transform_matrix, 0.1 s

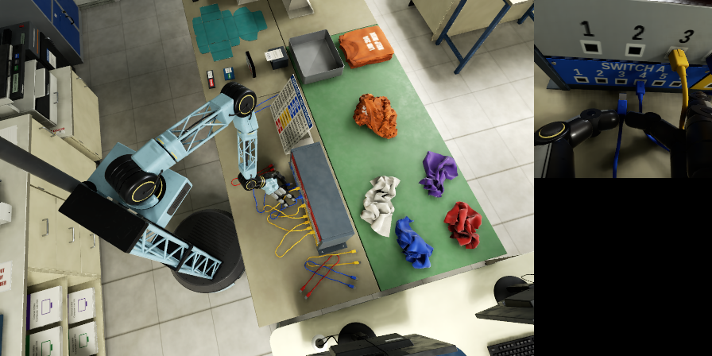R 505 -381 46, 46 -56 -69, -74 -67 4, 6, tips 0 -17 158, 30 104 173, 0 12 161, -30 114 166. Camera -26 -639 1659, 30 22 -93, 48 -88 -5
matrix: 0.484 -0.743 0.463 0.505 -0.494 -0.668 -0.556 -0.381 0.722 0.041 -0.690 0.046; gripper: 0.006; thumb: 0.000 -0.017 0.158; index: 0.030 0.104 0.173; middle: 0.000 0.012 0.161; ring: -0.030 0.114 0.166

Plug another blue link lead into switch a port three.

matrix: 0.489 -0.738 0.466 0.510 -0.493 -0.674 -0.550 -0.386 0.720 0.039 -0.693 0.046; gripper: 0.000; thumb: 0.000 -0.005 0.150; index: 0.030 0.107 0.170; middle: 0.000 -0.006 0.149; ring: -0.030 0.119 0.162
